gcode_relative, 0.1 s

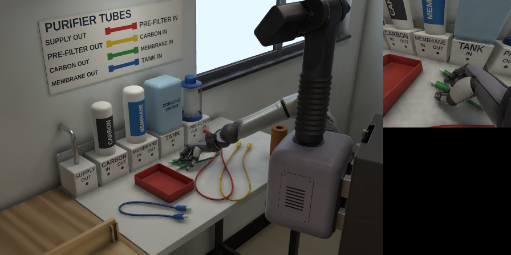R 528 -264 11, 26 63 -73, 93 -38 0, 18, tips 13 18 104, 13 61 105, 5 37 62, -9 34 56. Base. Camera -151 869 767, 45 -79 -42, -87 -49 -1

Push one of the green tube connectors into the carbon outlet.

G91 G1 X0.0 Y0.0 Z0.0 A0.0 B0.0 C0.0 S15.2
M100 (thumb) 0.1 4.1 -0.9
M100 (index) -0.2 -3.0 0.1
